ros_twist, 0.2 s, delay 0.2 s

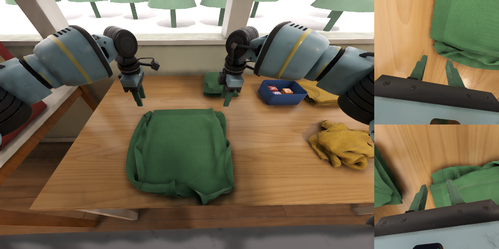R 632 -170 92, -1 1 -100, -100 1 1, 43. L 640 180 93, 0 0 -100, -100 0 0, 42. Base. Head -1 50. Camera 218 -2 422, 65 -2 -76, -2 -100 0

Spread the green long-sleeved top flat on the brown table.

right_twist: {linear: {x: -0.001, y: 0.005, z: -0.079}, angular: {x: 0.00, y: 0.00, z: 0.00}}
right_gripper: {position: 0.043}
left_twist: {linear: {x: -0.006, y: -0.004, z: -0.074}, angular: {x: 0.00, y: 0.00, z: 0.00}}
left_gripper: {position: 0.042}
cmd_vel: {linear: {x: 0.000, y: 0.000}, angular: {z: 0.00}}
head: {pan: 0.00, tilt: 0.00}
